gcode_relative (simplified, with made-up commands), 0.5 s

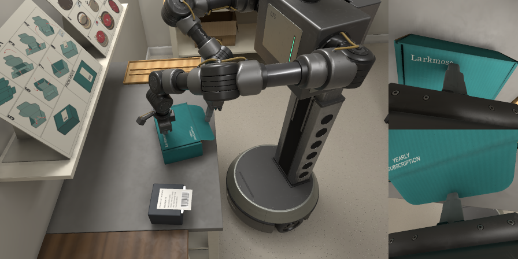R 399 -34 70, 33 14 -93, -6 -98 -18, 0. L 590 -10 94, -1 -17 -98, -7 -98 17, 0. Base. Camera 677 764 943, -17 -65 -74, -95 32 -6

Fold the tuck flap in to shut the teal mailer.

T1 G91 G1 X1.8 Y0.0 Z-26.3 A0.0 B0.2 C0.4 S0.1
T2 G91 G1 X0.0 Y0.0 Z0.0 A0.0 B0.0 C0.0 S0.1
